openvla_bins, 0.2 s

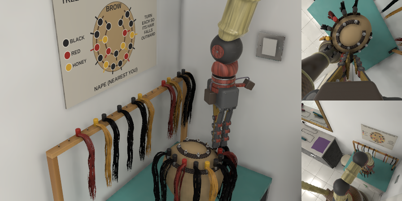R 197 113 1010, 1 89 45, -32 -42 85, 12. Base. Camera 1543, 0 -89 -45

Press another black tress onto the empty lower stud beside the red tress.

129 132 129 128 128 128 0 128 128 128
